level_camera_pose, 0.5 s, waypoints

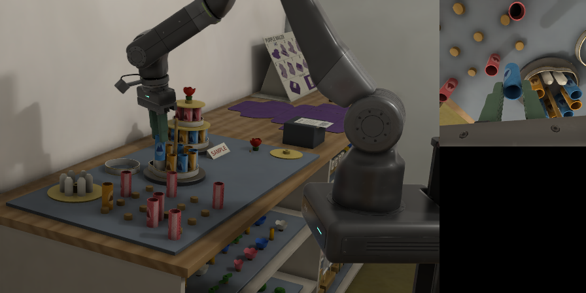R -126 436 1569, 11 99 8, -60 0 80, 24. Base. Camera 595, 1 28 96, 100 -5 0
R468609642511599508440500580024 B500500500

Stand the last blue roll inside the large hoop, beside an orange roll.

R467610665514599500505500600021
